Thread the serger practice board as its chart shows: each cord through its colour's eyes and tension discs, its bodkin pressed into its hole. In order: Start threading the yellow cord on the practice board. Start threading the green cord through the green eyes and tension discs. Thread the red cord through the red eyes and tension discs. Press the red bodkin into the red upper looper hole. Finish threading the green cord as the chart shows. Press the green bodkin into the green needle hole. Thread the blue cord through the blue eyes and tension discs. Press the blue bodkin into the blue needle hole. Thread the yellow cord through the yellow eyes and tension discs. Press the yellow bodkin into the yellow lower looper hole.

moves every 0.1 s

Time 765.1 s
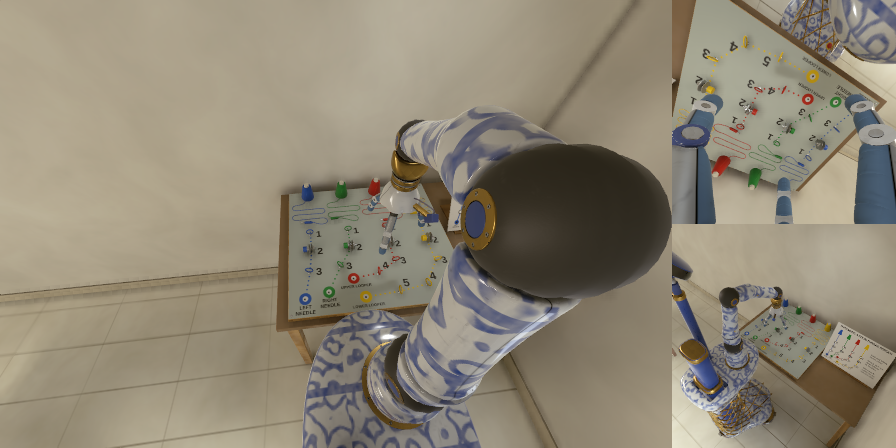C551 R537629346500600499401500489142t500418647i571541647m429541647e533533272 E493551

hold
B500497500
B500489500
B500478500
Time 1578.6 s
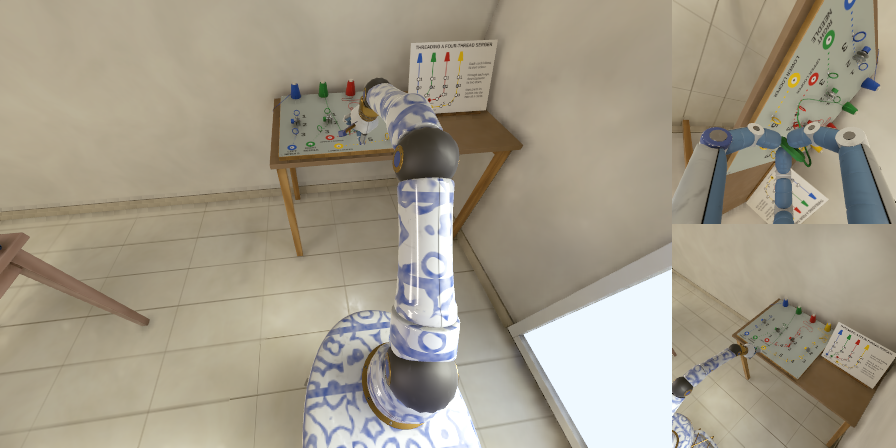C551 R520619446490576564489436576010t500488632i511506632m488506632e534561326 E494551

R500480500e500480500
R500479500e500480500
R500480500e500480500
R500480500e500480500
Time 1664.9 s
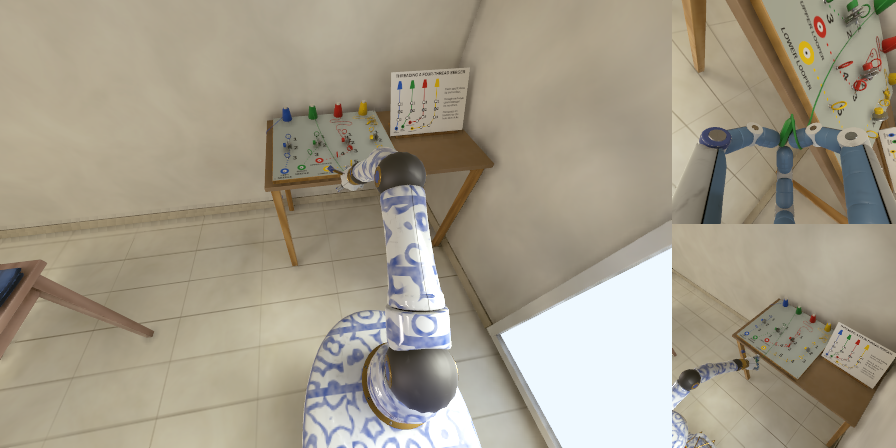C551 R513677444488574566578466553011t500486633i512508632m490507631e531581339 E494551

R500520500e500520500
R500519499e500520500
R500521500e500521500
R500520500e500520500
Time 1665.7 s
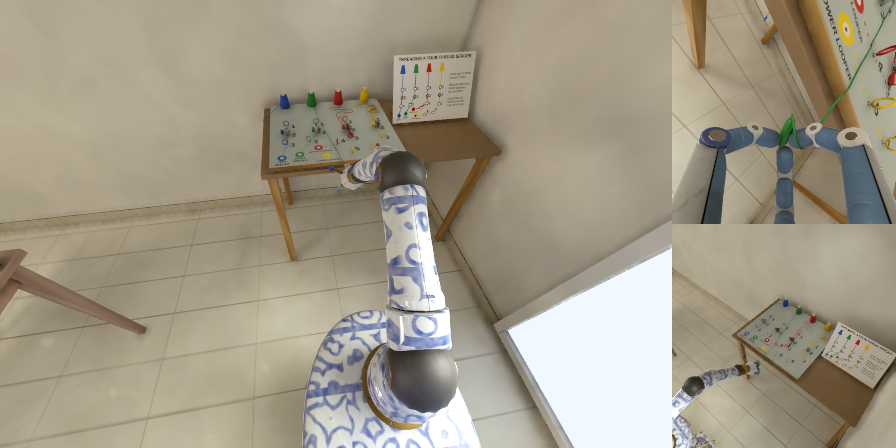C551 R513675444488574566578466553011t500486633i512508632m490507631e531579338 E494551

hold
hold
hold
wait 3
Re500501499
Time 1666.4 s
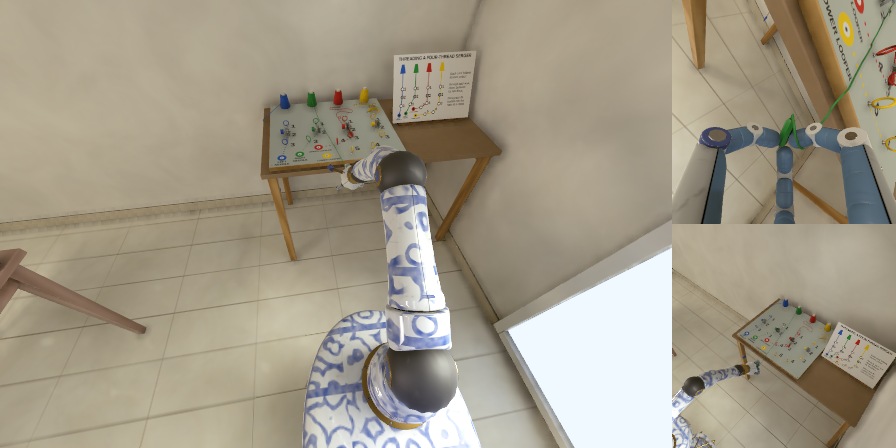C551 R513675444488574566578466553011t500486633i512508632m490507631e531579339 E494551

R500499500
Re500502498
Re499503497
Re499504497
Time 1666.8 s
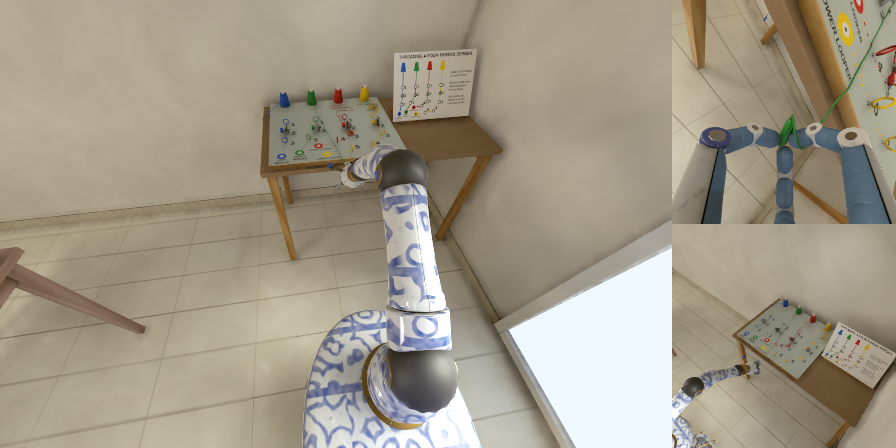C551 R513673444488574566578466553011t500486633i512508632m490507631e530578338 E494551

Re500504497
Re500505496
R500499500e499505496
Re499506495
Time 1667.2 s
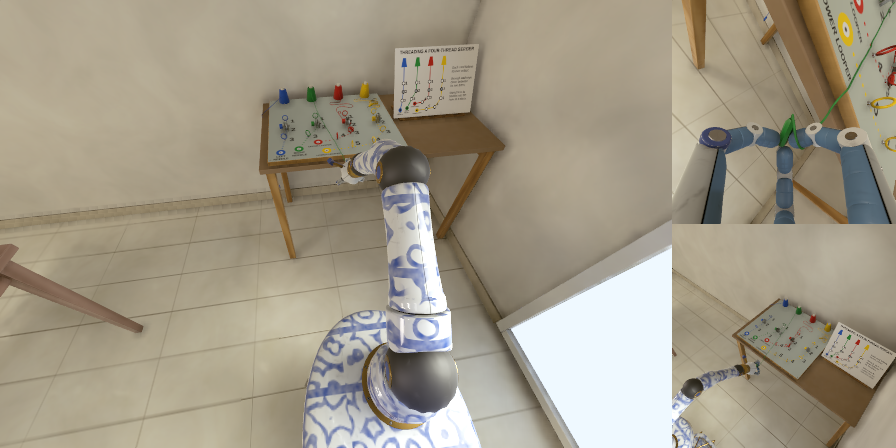C551 R513668444488574566578466553011t500486633i512508632m490507631e530575336 E494551

Re499507495
Re499508495
Re500508495
Re500509494
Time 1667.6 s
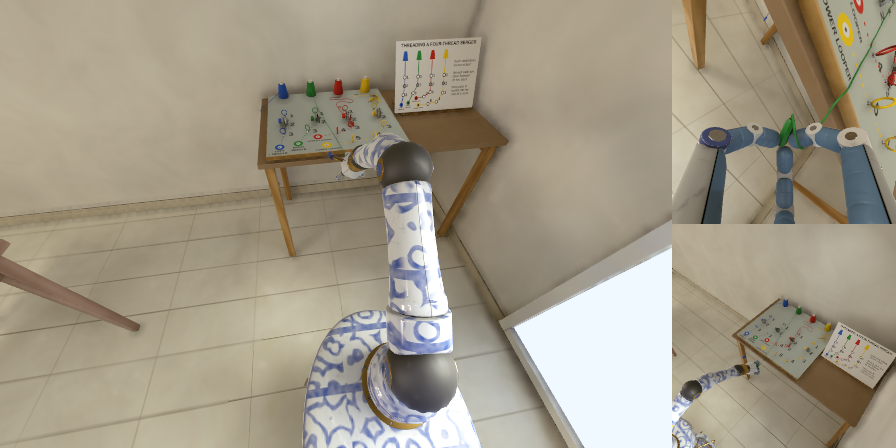C551 R513661444488574566578466553011t500486633i512508632m490507631e530571334 E494551

Re499510494
Re499511494
Re499511493
Re499512493
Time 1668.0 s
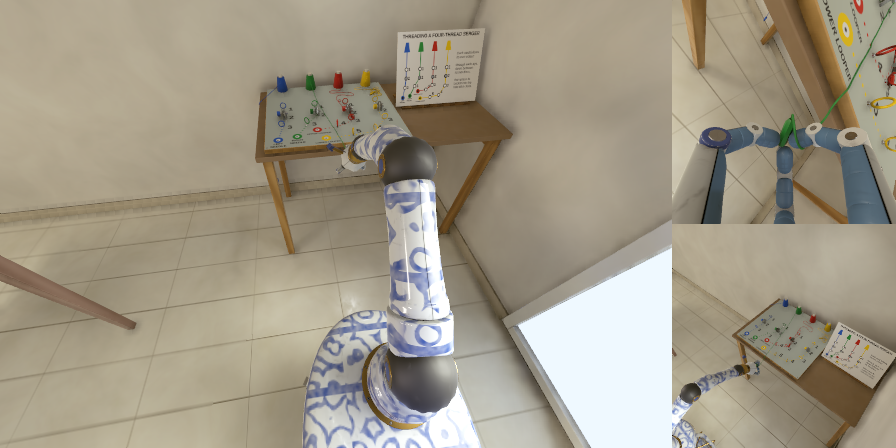C551 R513652444488574566578466553011t500486633i512508632m490507631e530567331 E494551

R500499500e499512493
Re499512494
Re499512494
Re499513494
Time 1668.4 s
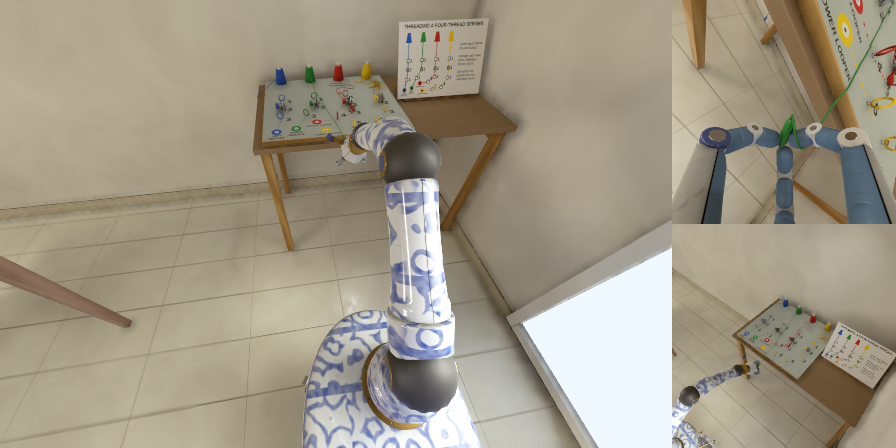C551 R513643444488574566578466553011t500486633i512508632m490507631e529564329 E494551

R500499500e499514494
Re500515494
Re500515495
Re499515495
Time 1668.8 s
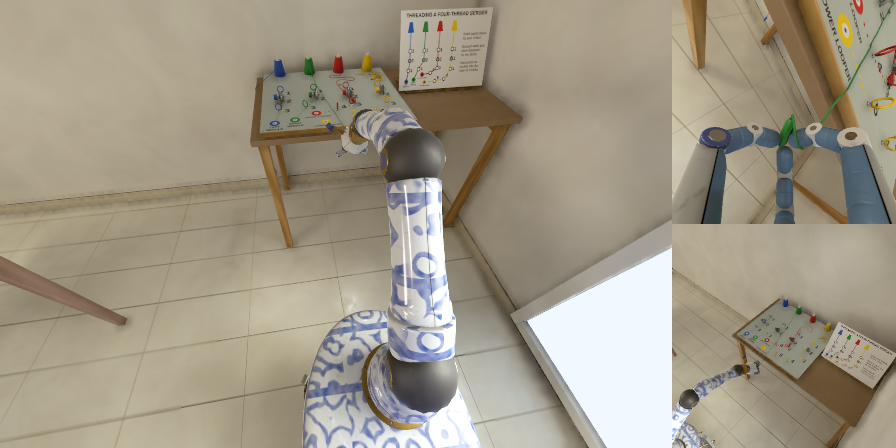C551 R513634444488574566578466553011t500486633i512508632m490507631e529561326 E494551

Re499515495
Re500516496
Re500516496
R500500500500499500500e499516496
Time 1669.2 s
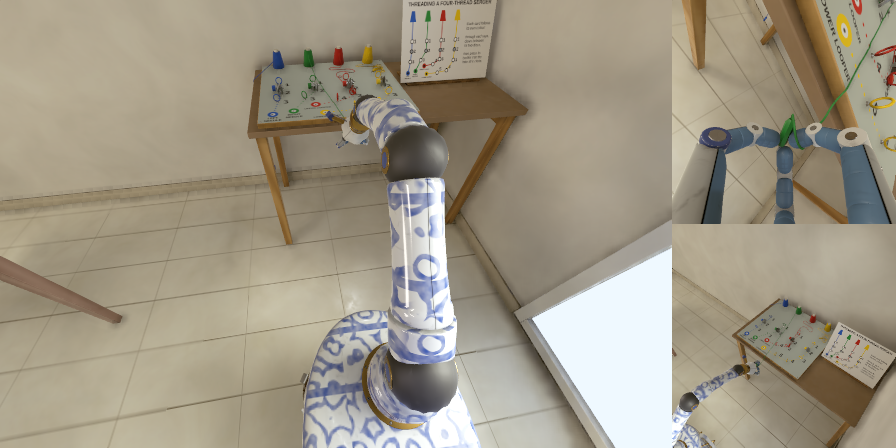C551 R513625444488574566578466553011t500486633i512508632m490507631e529559324 E494551

Re499516497
Re500516497
Re500517497
Re499518497
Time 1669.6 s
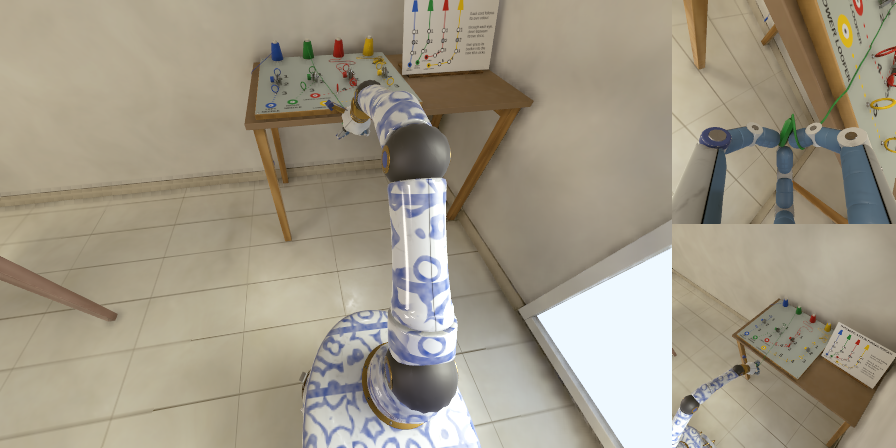C551 R513616444487574566578466553011t500486633i512508632m490507631e529557323 E494551

Re499519498
Re500519498
R500500499e500519499
Re500519499
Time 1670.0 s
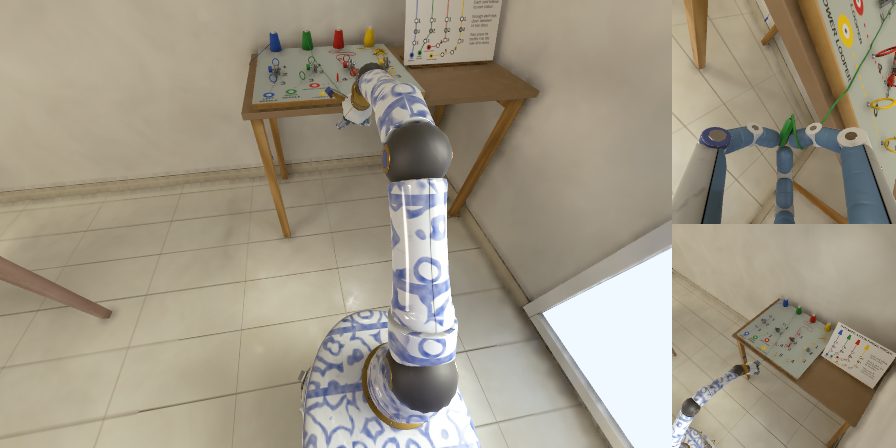C551 R513607444487574566578466553011t500486633i512508632m490507631e528556322 E494551

R500500500e499517500
Re499515501
Re500513501
Re500512501
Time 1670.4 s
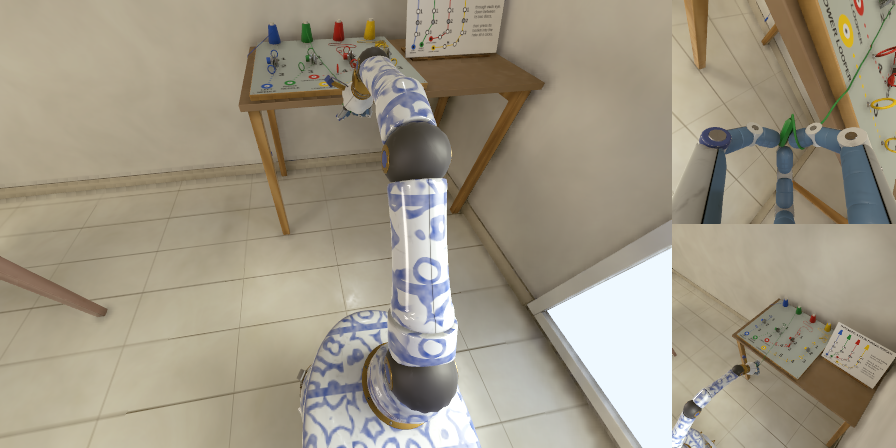C551 R513600444487574566578466553011t500486633i512508632m490507631e528556321 E494551

Re500510501
R500501500e500509501
Re500508501
hold
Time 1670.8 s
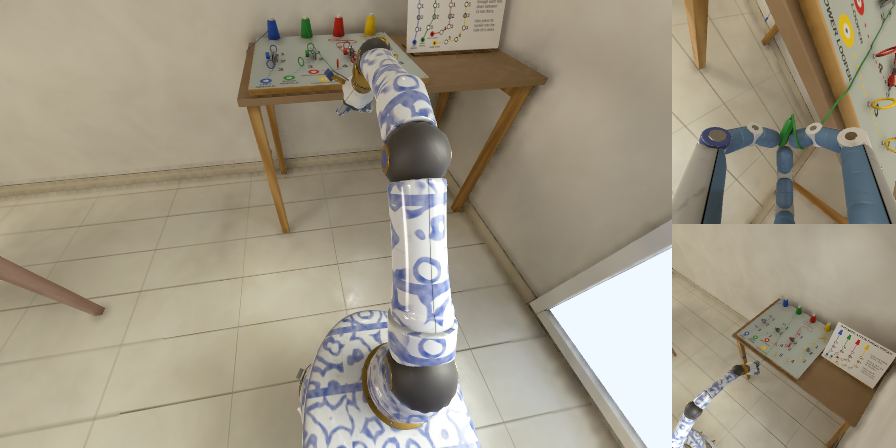C551 R513596444487574566578466553011t500486633i512508632m490507631e528556322 E494551

Re500505501
hold
hold
hold
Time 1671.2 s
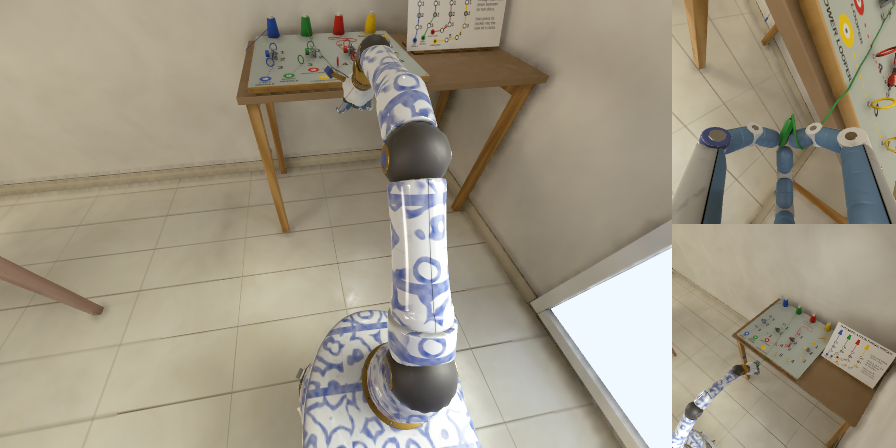C551 R513595444487574566578466553011t500486633i512508632m490507631e528556322 E494551

hold
R500505501
R499510502
R499514503
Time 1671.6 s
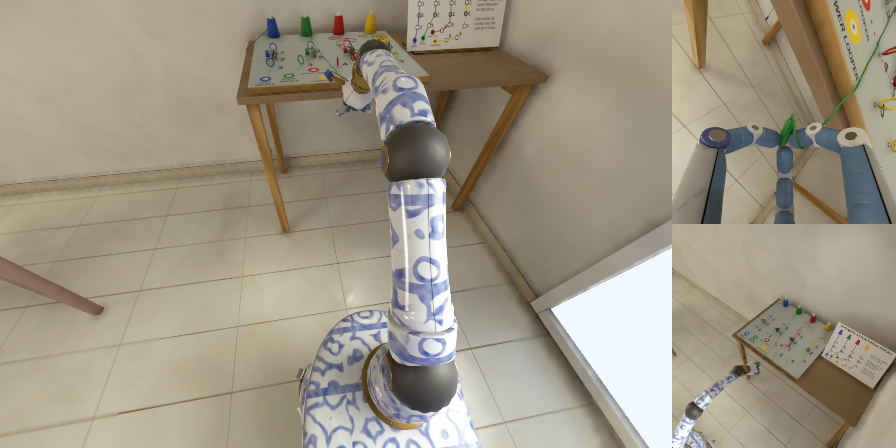C551 R513598444487574566578466553011t500486633i512508632m490507631e528557322 E494551

R500514503
R500514503
R499514503
R499513502
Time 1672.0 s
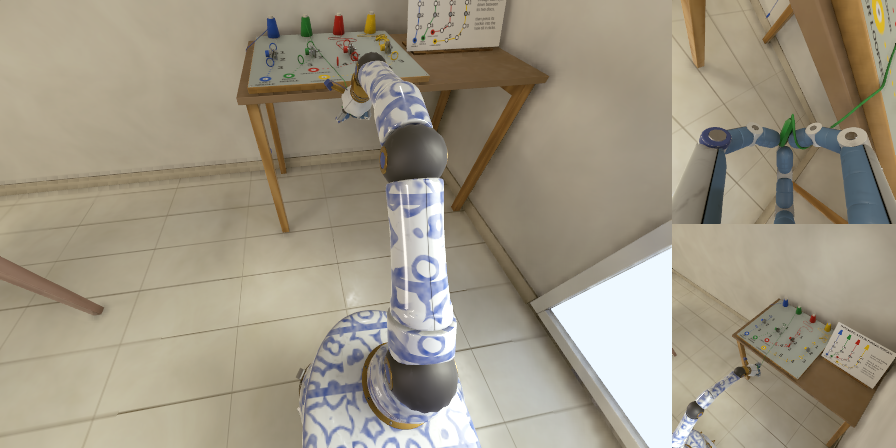C551 R513605446487574566578466553011t500486633i512508632m490507631e528558323 E494551

R500511502500500501500
R500507501
hold
hold
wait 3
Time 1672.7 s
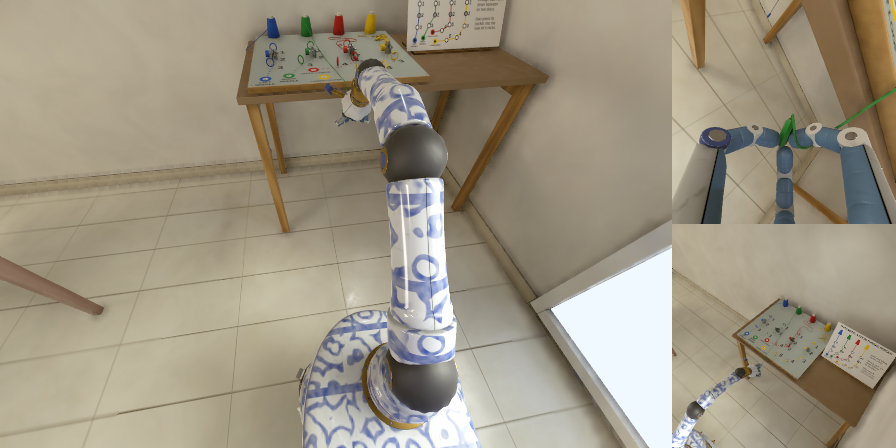C551 R512607446487574566578467553011t500486633i512508632m490507631e528558324 E494551

Rt500497500i502501500m496501501
Rt500489500i509505500m489505501
Rt500484501i514507500m485508501
Rt500487500i513507501m487507501
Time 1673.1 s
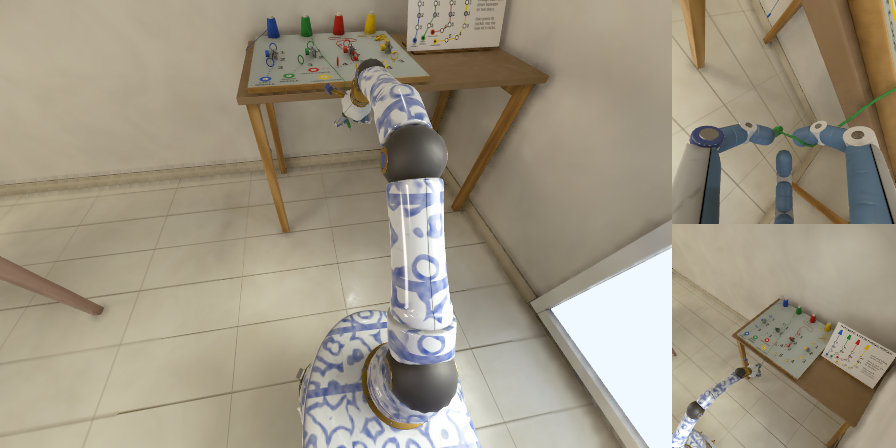C551 R512607446487574566578467553028t500477633i518511632m481511632e528558324 E494551

hold
hold
Rt500499500
hold
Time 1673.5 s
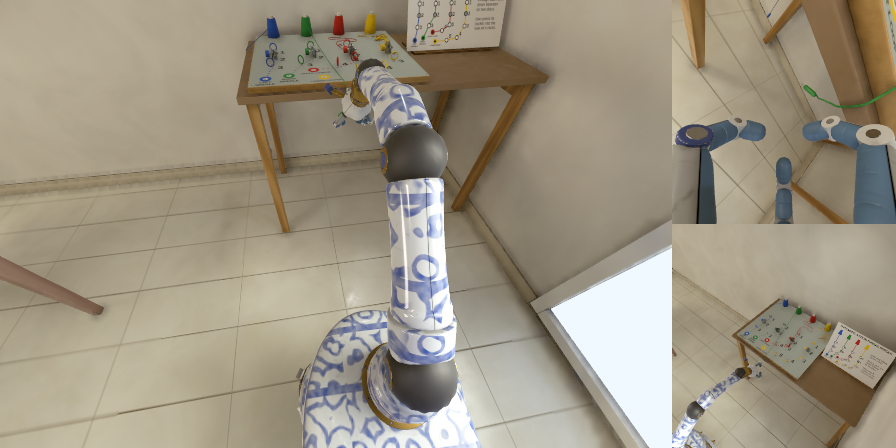C551 R512607446487574566578467553045t500470633i526515633m474515633e528558324 E494551

hold
hold
hold
hold
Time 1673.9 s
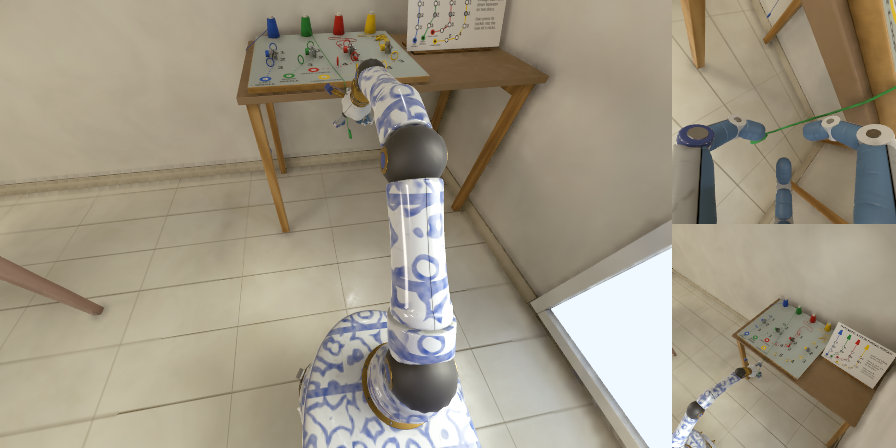C551 R512607446487574566578467553045t500469633i526515633m474515633e528558324 E494551

hold
hold
hold
hold
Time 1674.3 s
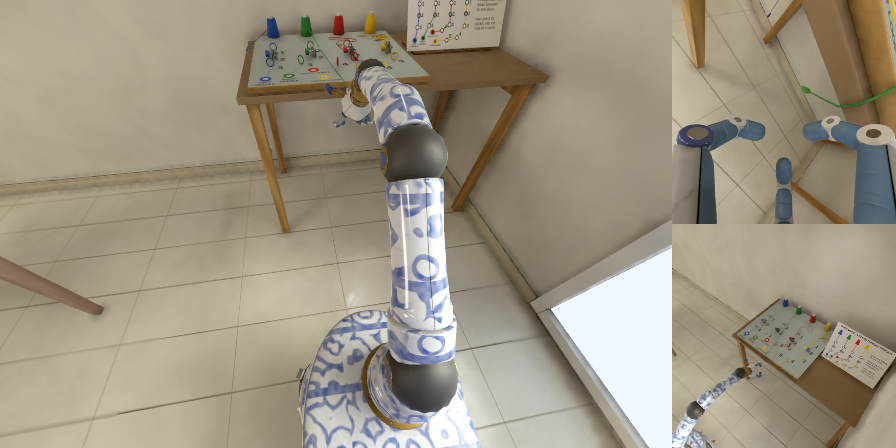C551 R512607446487574566578467553045t500469633i526515633m474515633e528558324 E494551

hold
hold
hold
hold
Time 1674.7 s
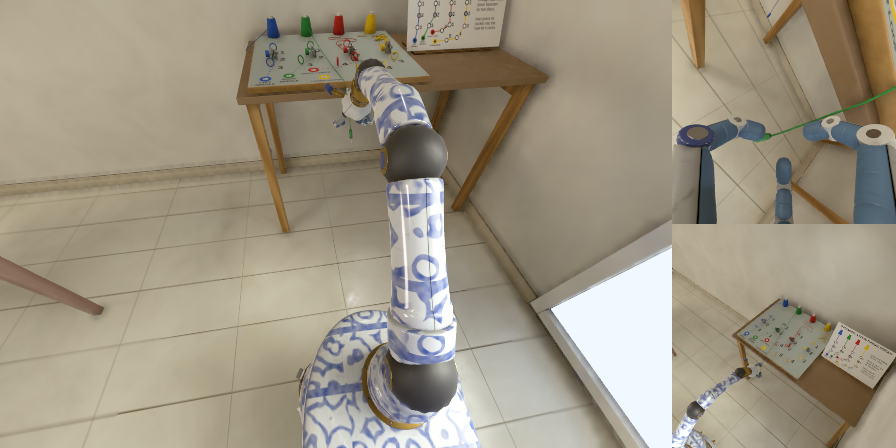C551 R512607446487574566578467553045t500469633i526515633m474515633e528558324 E494551

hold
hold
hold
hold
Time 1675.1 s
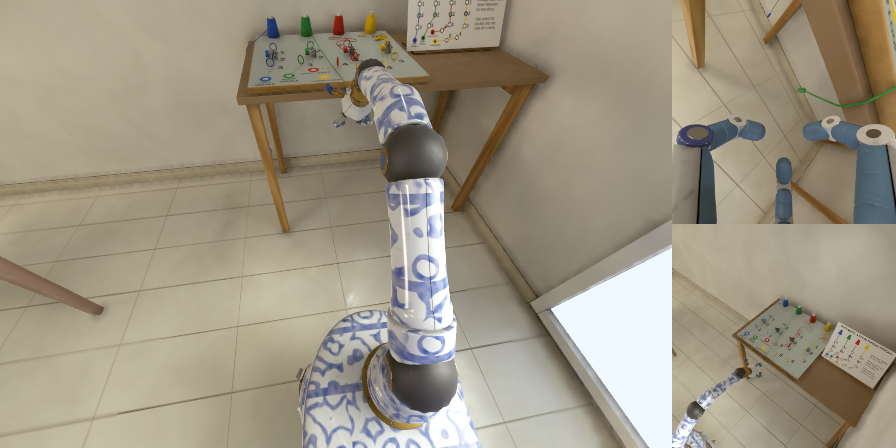C551 R512607446487574566578467553045t500469633i526515633m474515633e528558324 E494551

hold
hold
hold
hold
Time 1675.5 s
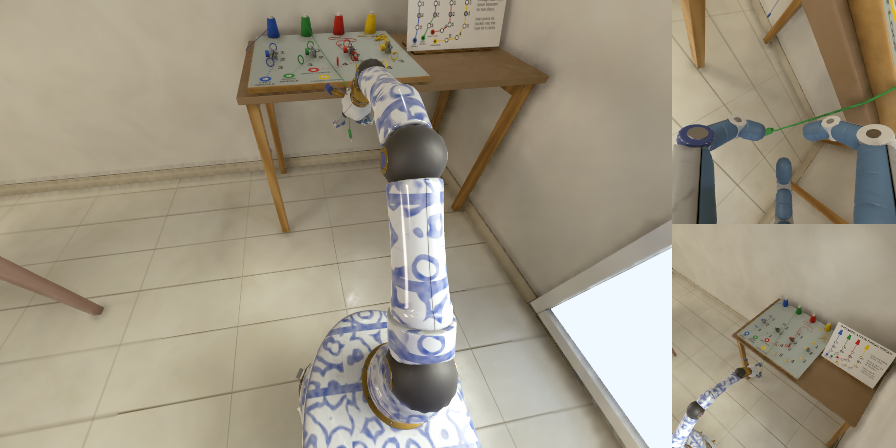C551 R512607446487574566578467553045t500469633i526515633m474515633e528558324 E494551

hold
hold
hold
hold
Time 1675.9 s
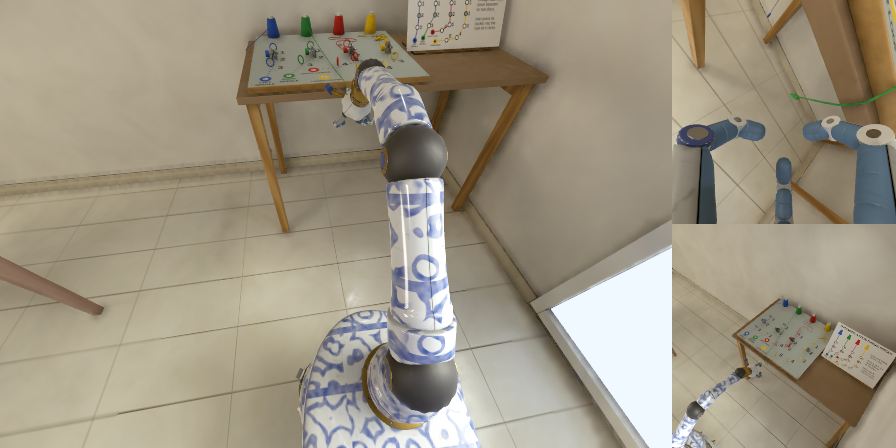C551 R512607446487574566578467553045t500469633i526515633m474515633e528558324 E494551

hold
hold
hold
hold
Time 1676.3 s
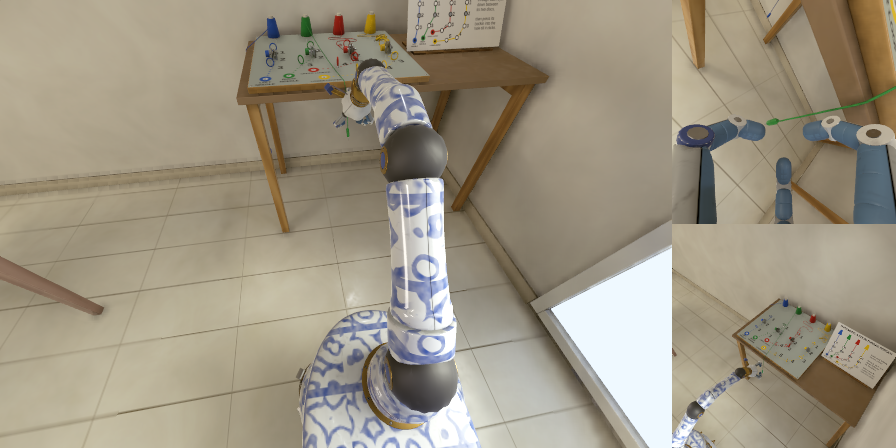C551 R512607446487574566578467553045t500469633i526515633m474515633e528558324 E494551

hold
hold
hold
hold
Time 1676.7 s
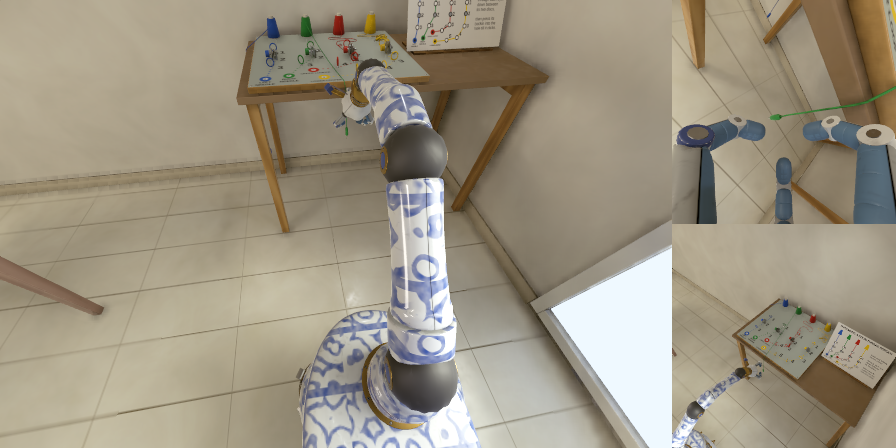C551 R512607446487574566578467553045t500469633i526515633m474515633e528558324 E494551

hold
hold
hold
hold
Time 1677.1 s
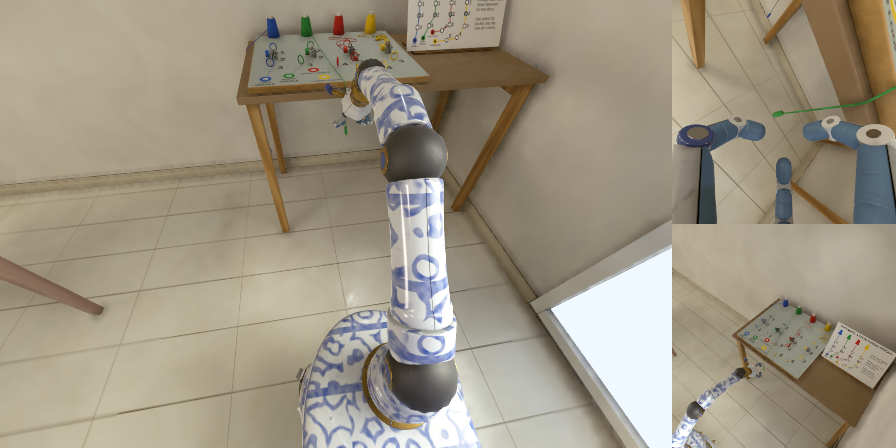C551 R512607446487574566578467553045t500469633i526515633m474515633e528558324 E494551

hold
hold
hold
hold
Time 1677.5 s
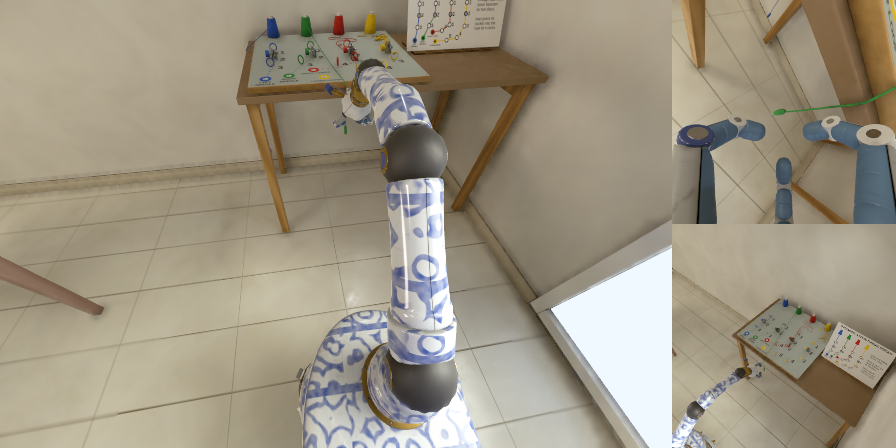C551 R512607446487574566578467553045t500469633i526515633m474515633e528558324 E494551

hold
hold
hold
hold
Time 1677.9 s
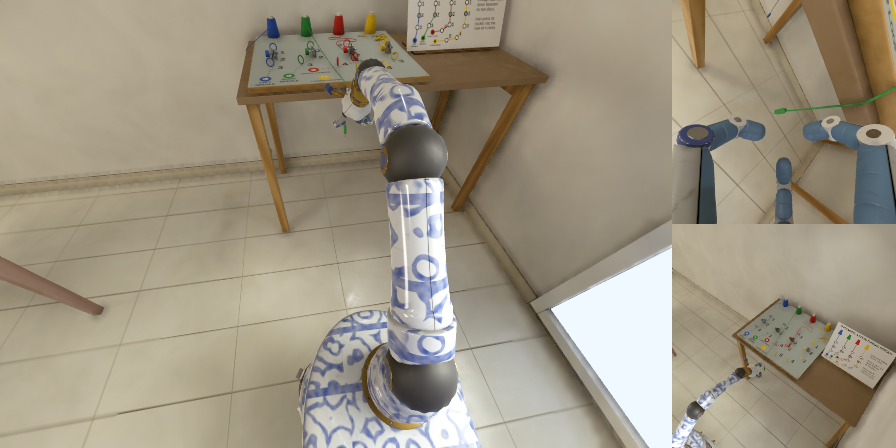C551 R512607446487574566578467553045t500469633i526515633m474515633e528558324 E494551

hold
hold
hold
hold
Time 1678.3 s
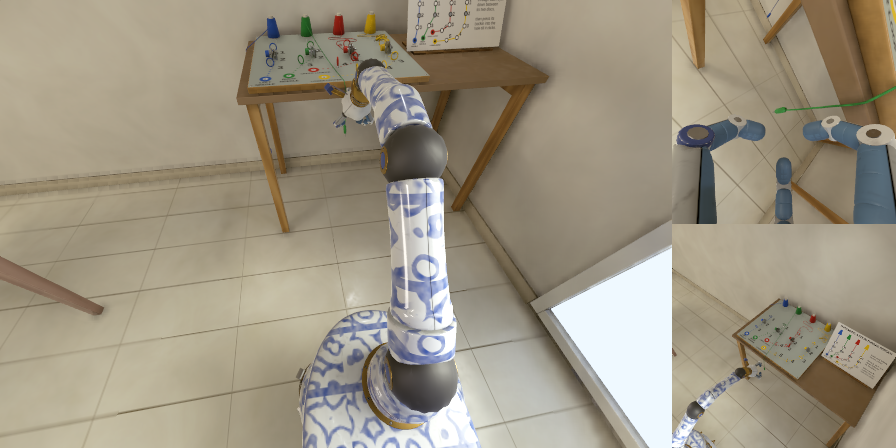C551 R512607446487574566578467553045t500469633i526515633m474515633e528558324 E494551

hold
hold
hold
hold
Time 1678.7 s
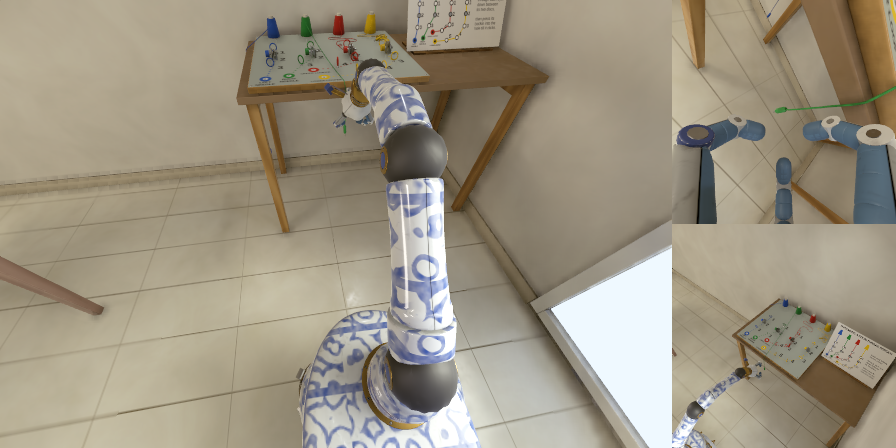C551 R512607446487574566578467553045t500469633i526515633m474515633e528558324 E494551

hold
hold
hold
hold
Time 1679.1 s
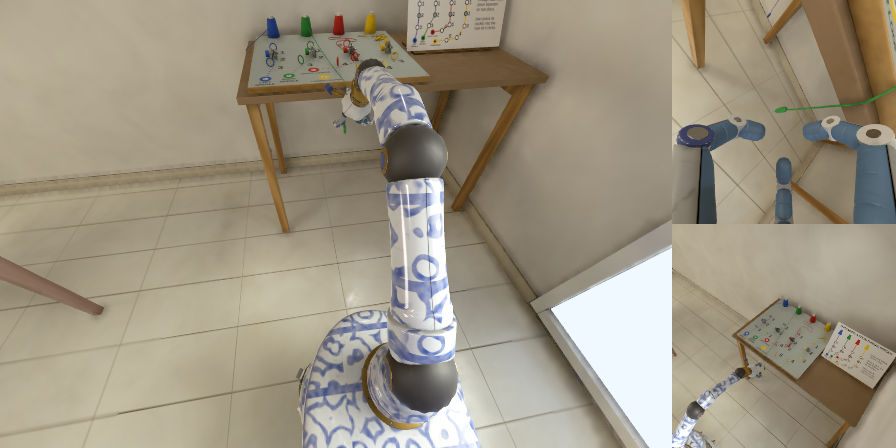C551 R512607446487574566578467553045t500469633i526515633m474515633e528558324 E494551

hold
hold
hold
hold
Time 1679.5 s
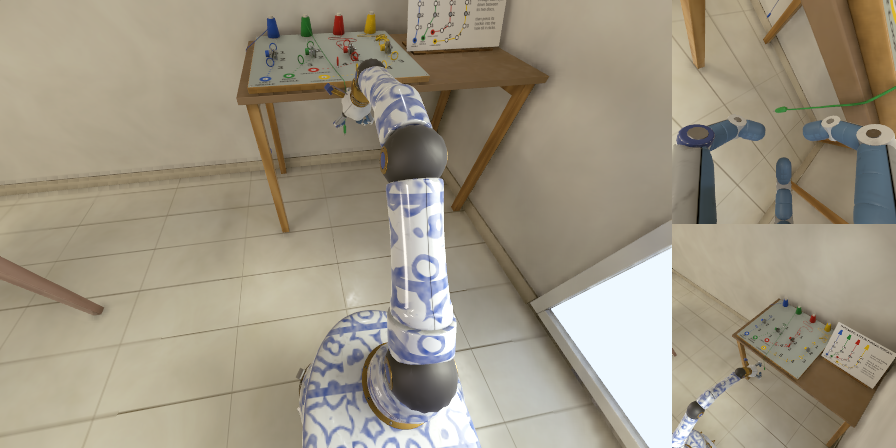C551 R512607446487574566578467553045t500469633i526515633m474515633e528558324 E494551

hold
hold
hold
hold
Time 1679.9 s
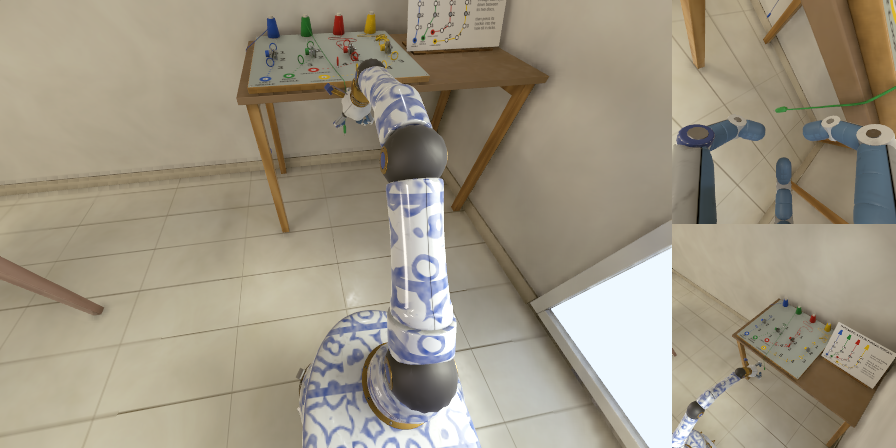C551 R512607446487574566578467553045t500469633i526515633m474515633e528558324 E494551

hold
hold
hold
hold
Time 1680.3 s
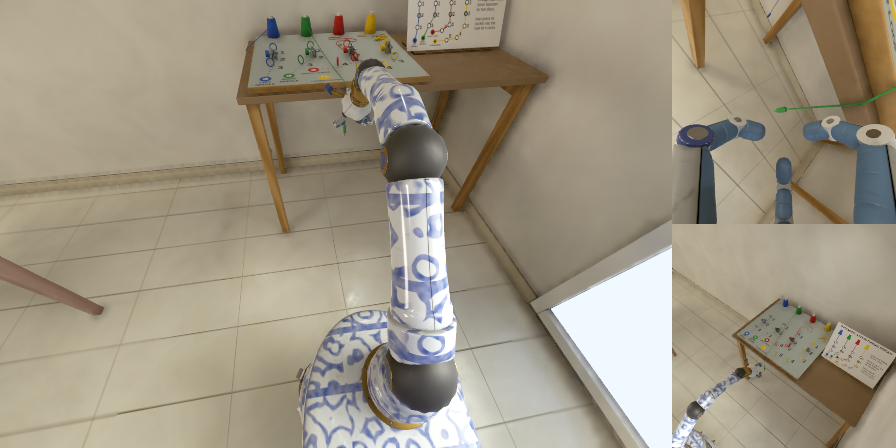C551 R512607446487574566578467553045t500469633i526515633m474515633e528558324 E494551

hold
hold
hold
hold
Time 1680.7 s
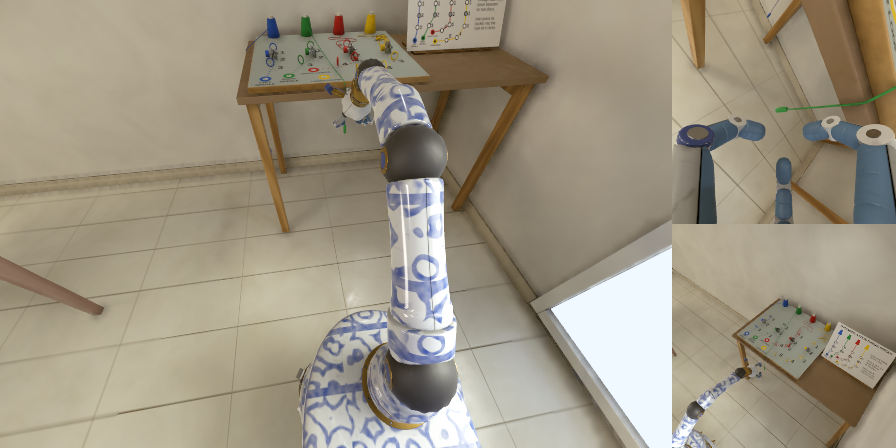C551 R512607446487574566578467553045t500469633i526515633m474515633e528558324 E494551

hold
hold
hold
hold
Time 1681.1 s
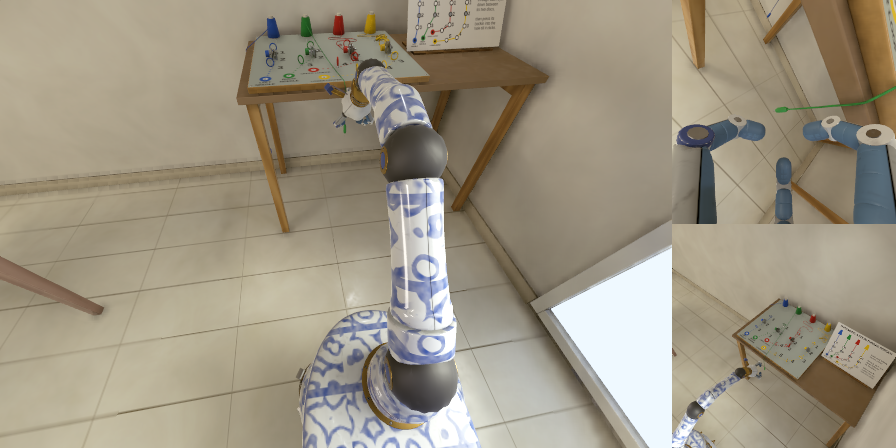C551 R512607446487574566578467553045t500469633i526515633m474515633e528558324 E494551

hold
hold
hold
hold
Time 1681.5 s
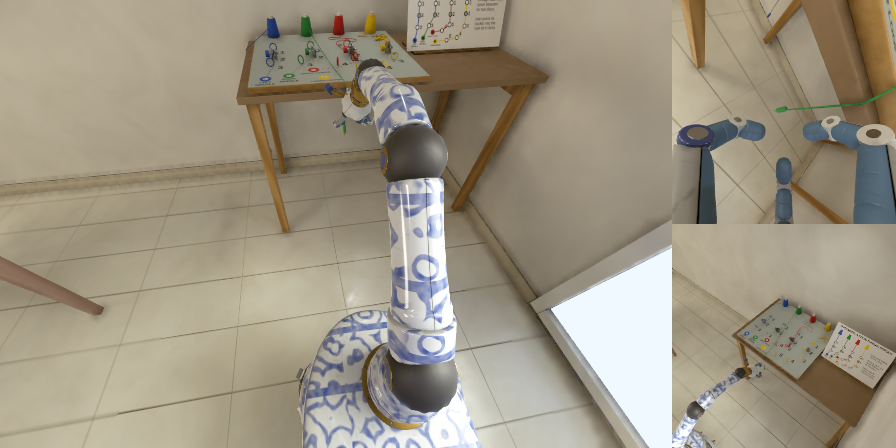C551 R512607446487574566578467553045t500469633i526515633m474515633e528558324 E494551

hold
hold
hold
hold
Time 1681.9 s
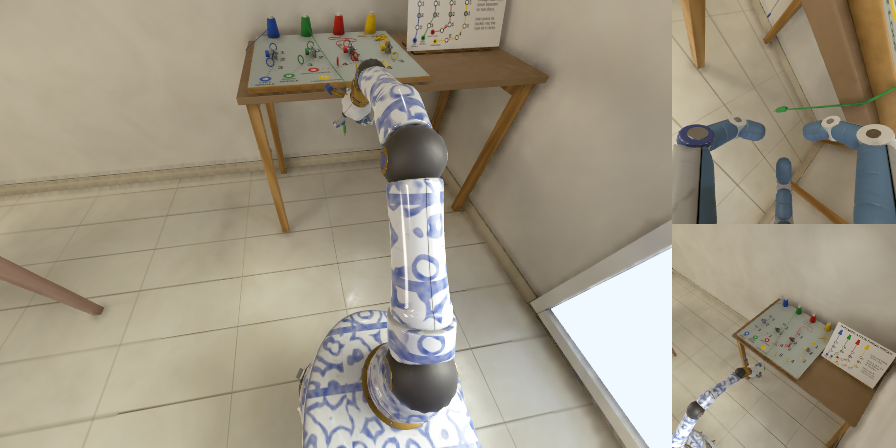C551 R512607446487574566578467553045t500469633i526515633m474515633e528558324 E494551

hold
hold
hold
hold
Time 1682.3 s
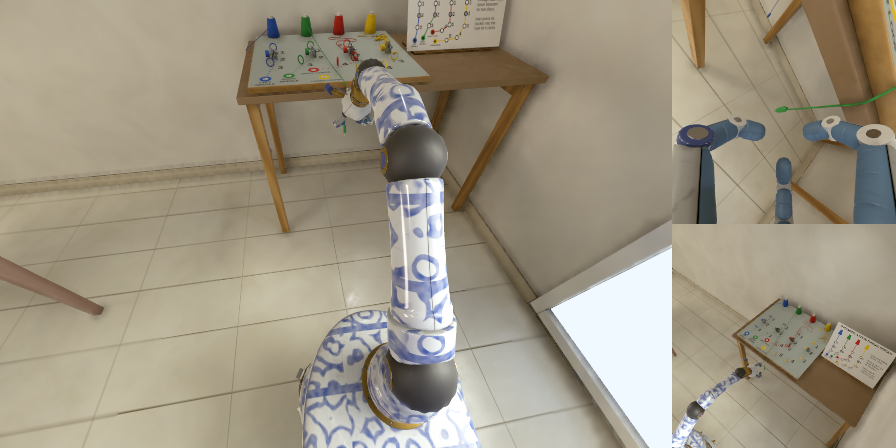C551 R512607446487574566578467553045t500469633i526515633m474515633e528558324 E494551

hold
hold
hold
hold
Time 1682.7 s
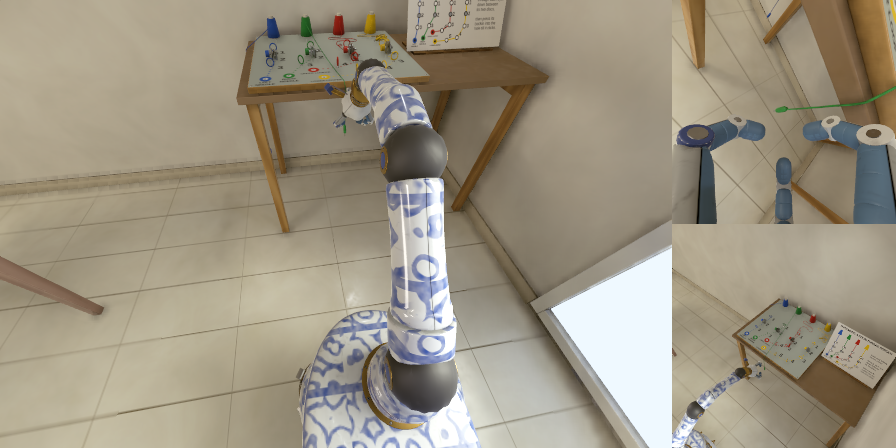C551 R512607446487574566578467553045t500469633i526515633m474515633e528558324 E494551

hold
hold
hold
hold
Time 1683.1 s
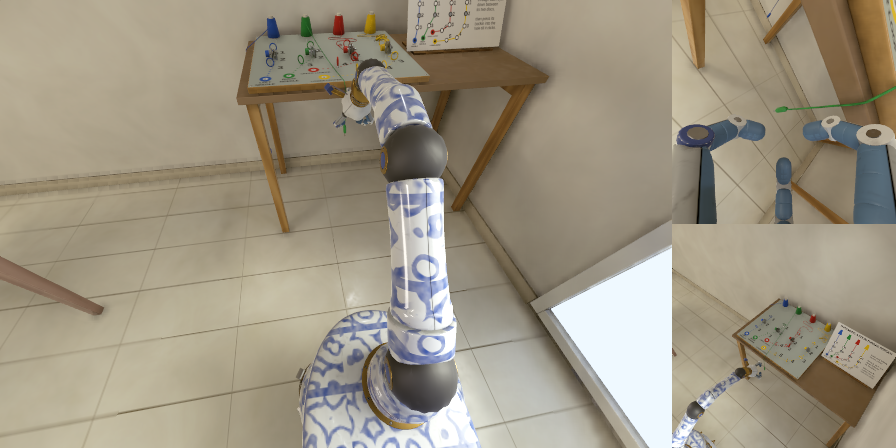C551 R512607446487574566578467553045t500469633i526515633m474515633e528558324 E494551

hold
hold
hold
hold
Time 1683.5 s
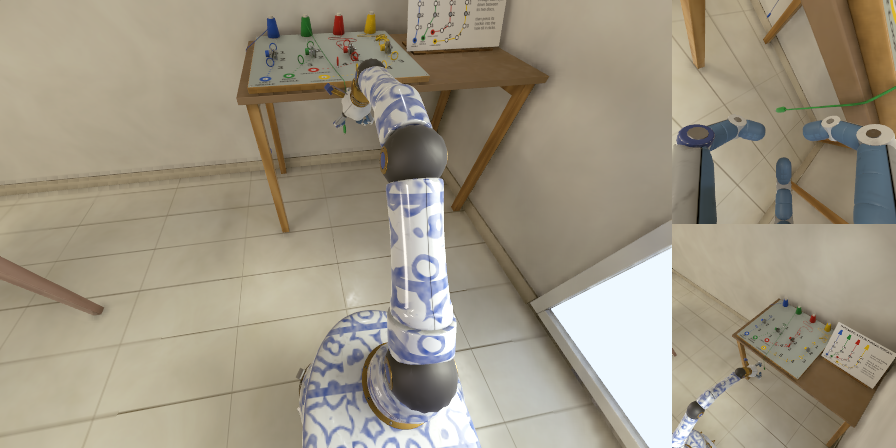C551 R512607446487574566578467553045t500469633i526515633m474515633e528558324 E494551

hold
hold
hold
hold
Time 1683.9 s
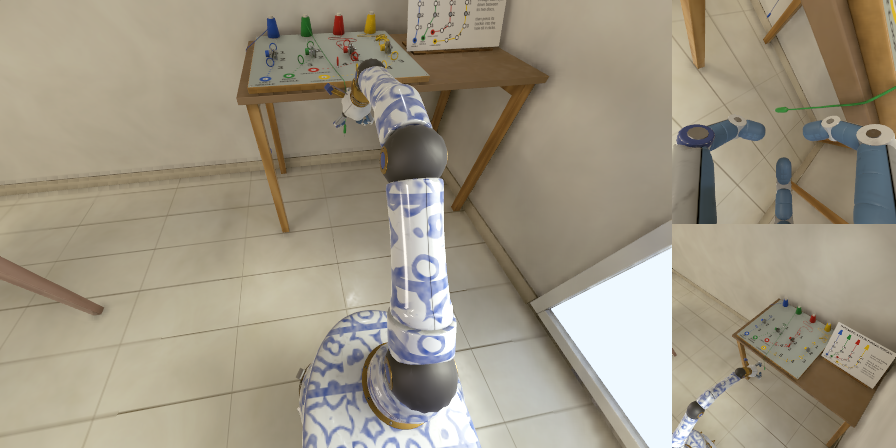C551 R512607446487574566578467553045t500469633i526515633m474515633e528558324 E494551

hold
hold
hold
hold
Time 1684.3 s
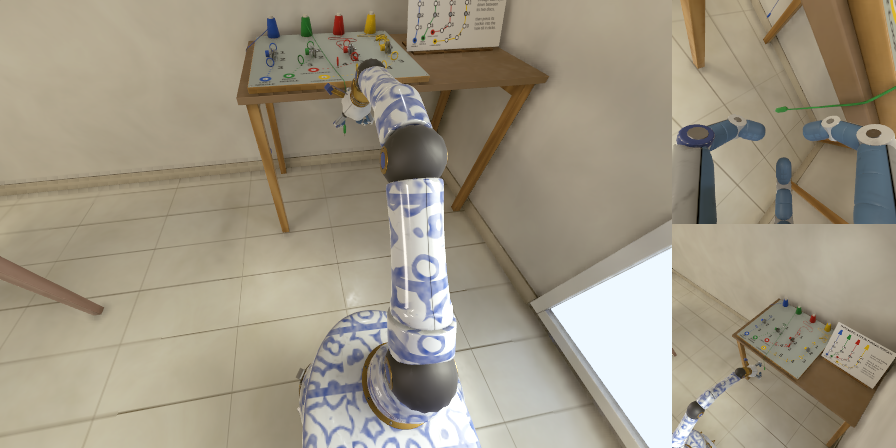C551 R512607446487574566578467553045t500469633i526515633m474515633e528558324 E494551

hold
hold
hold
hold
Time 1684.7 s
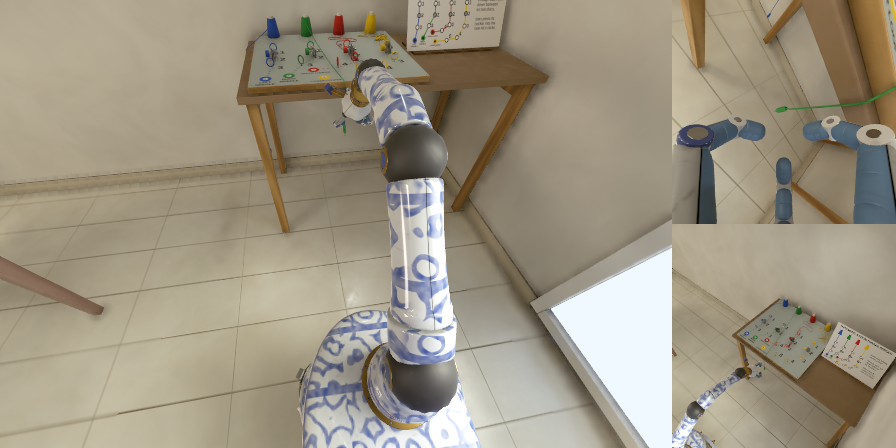C551 R512607446487574566578467553045t500469633i526515633m474515633e528558324 E494551

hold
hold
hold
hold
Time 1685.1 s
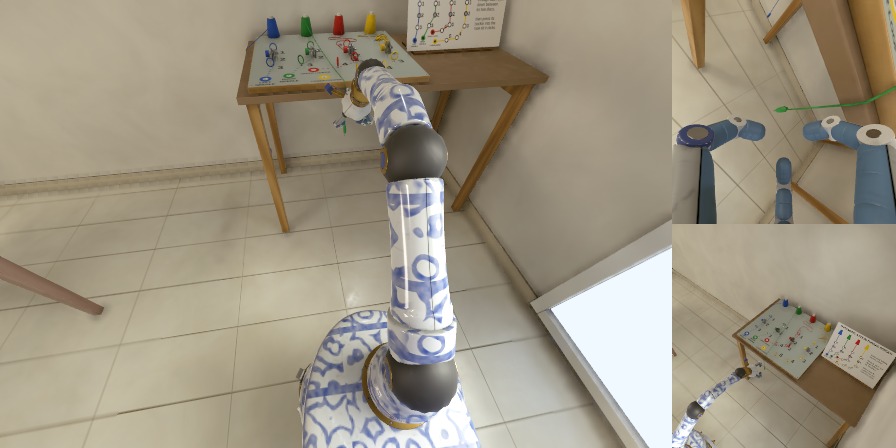C551 R512607446487574566578467553045t500469633i526515633m474515633e528558324 E494551

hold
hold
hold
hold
